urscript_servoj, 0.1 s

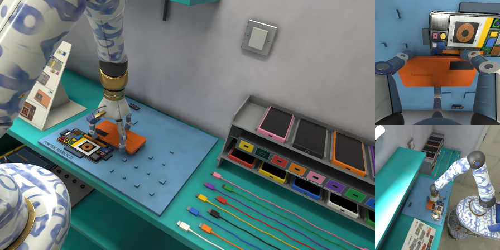R joints 26 32 38 120 -33 38 -28, 453 40 849, 1 0 -100, 47 88 0, 108, tips 0 -63 147, 52 28 147, -55 31 147. Torso joints 504. Base. Camera -34 -390 1375, 76 30 -57, 47 -87 17
servoj([0.4498, 0.5606, 0.6652, 2.0892, -0.5677, 0.6648, -0.4809])
rq_move(62)
set_thumb([0.000, -0.063, 0.147])
set_index([0.052, 0.028, 0.147])
set_middle([-0.055, 0.031, 0.147])
set_torso([0.504])
set_base([0.000, 0.000, 0.0000])

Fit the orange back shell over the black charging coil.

servoj([0.3867, 0.4937, 0.7068, 2.2188, -0.5647, 0.6080, -0.3203])
rq_move(89)
set_thumb([0.000, -0.060, 0.147])
set_index([0.046, 0.028, 0.147])
set_middle([-0.048, 0.028, 0.148])
set_torso([0.503])
